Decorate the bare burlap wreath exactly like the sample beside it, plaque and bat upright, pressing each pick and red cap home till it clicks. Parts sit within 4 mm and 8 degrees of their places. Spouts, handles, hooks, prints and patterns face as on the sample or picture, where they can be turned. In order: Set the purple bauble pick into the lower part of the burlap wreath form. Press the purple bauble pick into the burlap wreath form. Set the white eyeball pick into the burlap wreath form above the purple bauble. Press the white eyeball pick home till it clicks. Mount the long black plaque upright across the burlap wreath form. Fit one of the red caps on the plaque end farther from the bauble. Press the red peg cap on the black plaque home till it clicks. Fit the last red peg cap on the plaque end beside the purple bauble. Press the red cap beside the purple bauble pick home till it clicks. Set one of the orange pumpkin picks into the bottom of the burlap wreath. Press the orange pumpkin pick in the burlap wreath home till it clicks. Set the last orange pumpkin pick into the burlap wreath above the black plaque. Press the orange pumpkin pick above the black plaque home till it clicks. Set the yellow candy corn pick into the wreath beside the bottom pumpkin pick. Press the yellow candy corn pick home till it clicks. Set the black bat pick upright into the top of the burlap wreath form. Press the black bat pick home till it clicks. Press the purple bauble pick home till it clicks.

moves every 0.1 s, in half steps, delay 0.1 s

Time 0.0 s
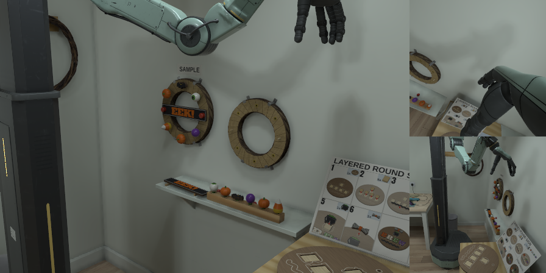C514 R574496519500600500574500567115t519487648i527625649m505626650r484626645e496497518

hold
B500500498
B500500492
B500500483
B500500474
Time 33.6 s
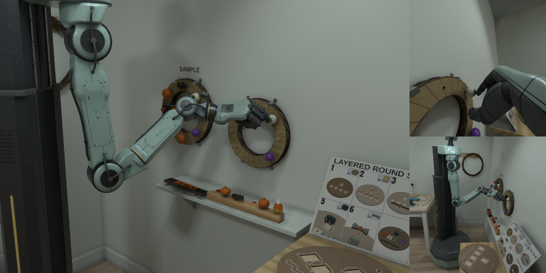C514 R549568582575555538566450443023t520528648i520586651m508553589r486549579e421602540

R481498478i500499499
R488500483
R495502493
R498500498
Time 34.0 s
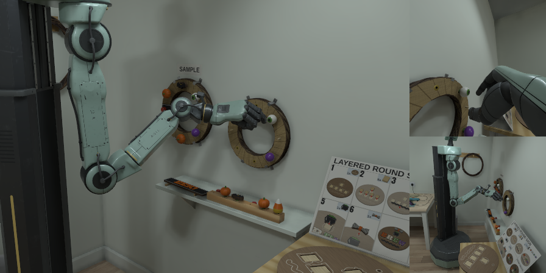C514 R545568578574555538566450444022t520528648i520585650m508553589r486549579e418602539

hold
hold
R500500502
Rt500495502i500506502m499500505r500499502
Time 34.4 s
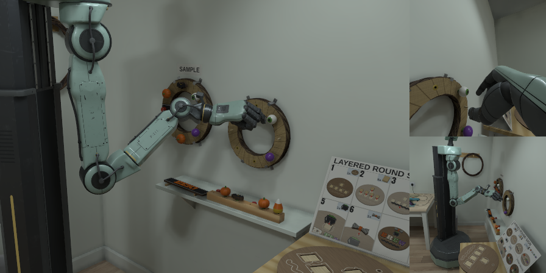C514 R545568578574555538566450444022t520528648i520585650m508553589r486549579e418602538

Rt499483503i500517503m498504525r500498516
Rt500471501i505531500m497529549r498513546
Rt500469498i504530498m498556550r497547561
Rt500477496i503520496m499564530r497574544
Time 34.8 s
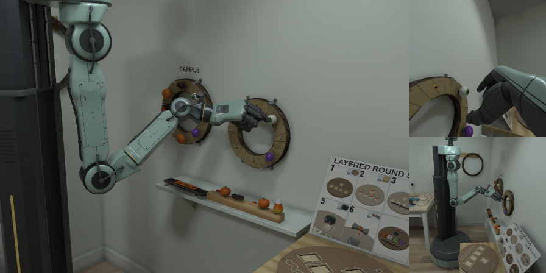C514 R545568578574555538566450444067t519504651i523611652m506569632r485553616e418602538

Ri504509498m500536510r500561516
Rm500520501
Rr500511498
Rr500504499
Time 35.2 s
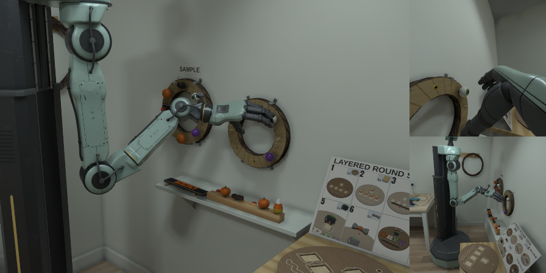C514 R545568578574555538566450444115t519487647i527625649m505620651r484622647e418602538

hold
hold
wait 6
R489510509494490503500t500509501i500493501m500497499r500497500
R478522519487482508500t500512501i500490501m500493499r500493500
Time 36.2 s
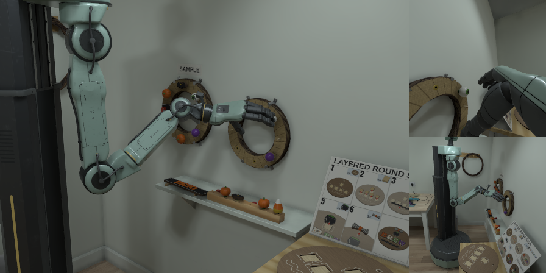C514 R545568579574555539567450445115t519488647i528625649m505626650r484626646e418602538

R467532526483476510500t500513501i500489501m500491500r500491500
R459540531481472512500t500511500i500490500m500490500r500490500
R454548538479470513500t500510500i500490500m500490500r500490500
R451552542479470513500t500511500i500489500m500490500r500490500
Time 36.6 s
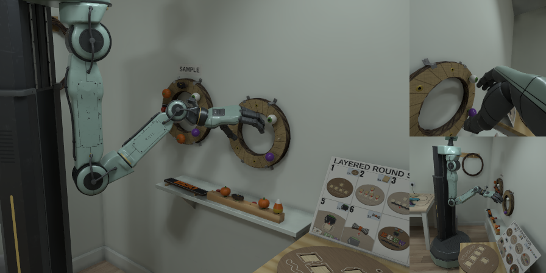C514 R537576585561566543579450465088t519504648i527610650m505614650r484614646e413602536

R447556545480470515500i500490500m500490500r500490500
R443560549480470515500t500505500i500495500m500489500r500490500
R442562551481470512500t500503500i500496500m500495500r500495500
R438564552482470514500i500498500m500495500r500495500
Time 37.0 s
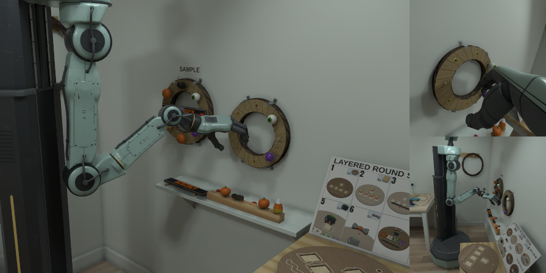C514 R524589595544579543589454492067t519513648i527599650m505600650r484601646e407602533

R438564552480470515500t500503500i500497500m499500500
R440566554479470513500t500500501i500499500m500499500r500499500
R440568556480470515500t500500501m500499500r500499500
R440566554480470515500t500499500i500501500
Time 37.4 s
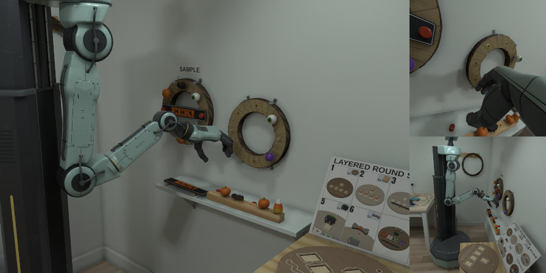C514 R510604606527588538591464519064t519515649i527596650m505599650r484598646e404601529

R440564554480470515500t500500499
R442564551480470515500
R446562551480470515500
R449560548482470514500
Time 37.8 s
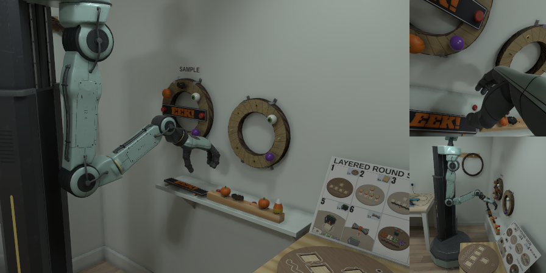C514 R494620619509596526586480546063t519515648i527597650m505598650r484597646e408602529

R453556544481470512500
R458552539479472513500
R466546534481474512500
R475538527485478510500
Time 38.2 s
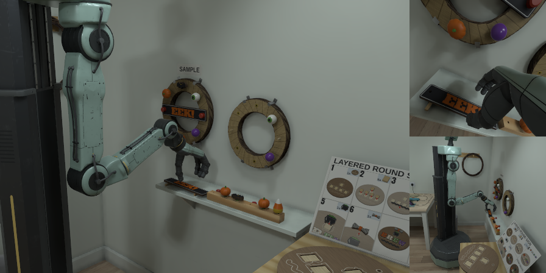C514 R485631626497599513577494564064t519515648i527597650m505598650r484597646e412602533

R486528514493488507500
R495518505
R500508500
hold
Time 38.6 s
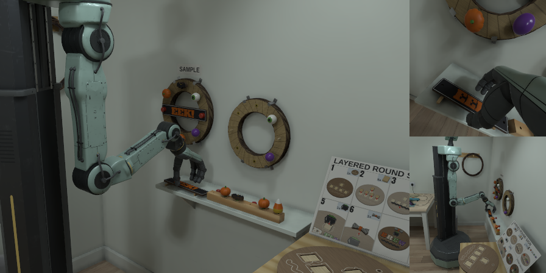C514 R482636629492599507572500570064t519515648i527597650m505598650r484597646e415602536

hold
R500514500t500502500i500498500m500498500r500498500
R500526498t500505500i500495500m500495500r500495500
R498524498i500495500
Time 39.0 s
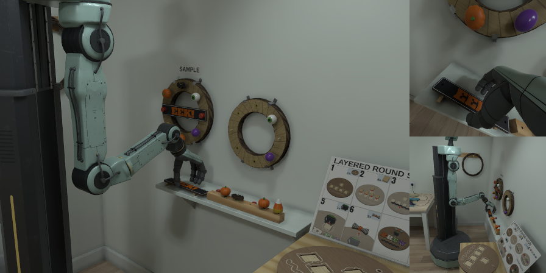C514 R482639628492599508572500570061t519516648i527596650m505596650r484596646e415602536

R500516500t500505500i500495500m500495500r500495500
Rt500504500i500495500m500495500r500495500
R500502500t500504500i500495500m500495500r500495500
Rt500503500i500495500m500495500r500495500
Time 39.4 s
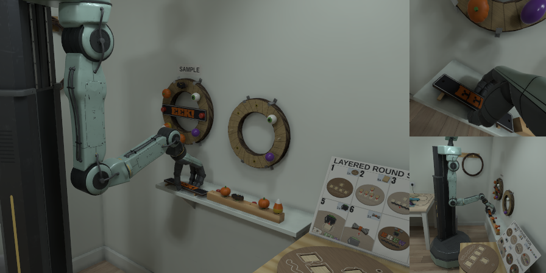C514 R482642628492599508572500570047t519522648i527588650m505589650r484589646e414602535

Rt500503500i500495500m500495500r500495500
Rt500503500i500495500m500495500r500495500
Rt500499500i500499500m500495500r500494500
Rt500503500i500498500m500501500r500499500
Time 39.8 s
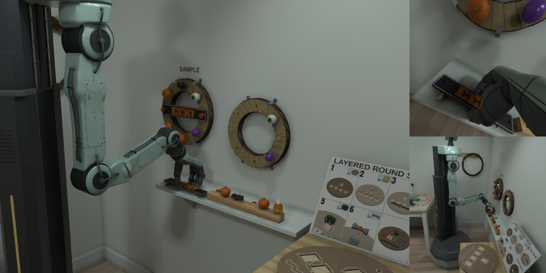C514 R482641628493599508572500570042t520523649i527584650m505584650r484584646e414602535

Rt500511499i500495499m500500499r500498499
R500494500t501518497i500491498m500498499r500498499
R500488500t501519496i500490497m500496499
R500476500t501519496i500488497m500494499
